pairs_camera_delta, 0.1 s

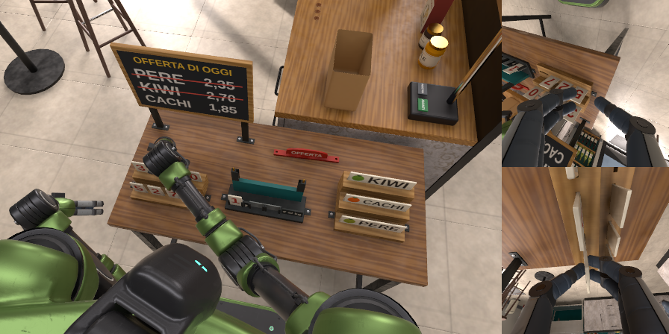R -308 -4 1150, -39 35 85, -20 87 -45, 0, tips 0 -6 144, 12 9 146, -12 10 146. L -472 122 1056, 45 9 89, -89 4 45, 25, tips 0 22 145, 12 -21 146, -12 -21 146. Base. Camera 1991, -2 -46 -89

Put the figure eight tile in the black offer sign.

R: position x=+0 y=-17 z=-34 thumb thumb_x=+0 thumb_y=+29 thumb_z=-20 index index_x=+0 index_y=-26 index_z=-14 middle middle_x=+0 middle_y=-26 middle_z=-14 | L: position x=+0 y=+0 z=+0 grip=+1 thumb thumb_x=+0 thumb_y=+0 thumb_z=+0 index index_x=+0 index_y=+0 index_z=+0 middle middle_x=+0 middle_y=+0 middle_z=+0 | base forward=+0 left=+0 turn_left=+0.0
